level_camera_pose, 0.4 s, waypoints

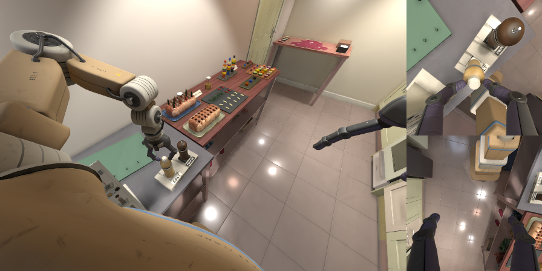R 324 240 149, 0 100 0, -87 0 50, 126, tips 0 -74 146, 0 74 147. L -168 497 314, 0 100 0, 99 0 12, 31, tips 0 24 146, 0 -23 146. Base. Head 30 48. Camera 678, 0 75 67, 100 0 0
R581560287500600500413500550126t500500500i500500500 L458624328500600500599500512031t500500500i500500500 B500500500 E500500

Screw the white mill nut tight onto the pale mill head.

L458624329500600500552500585031t500499500i500501500 B500500499
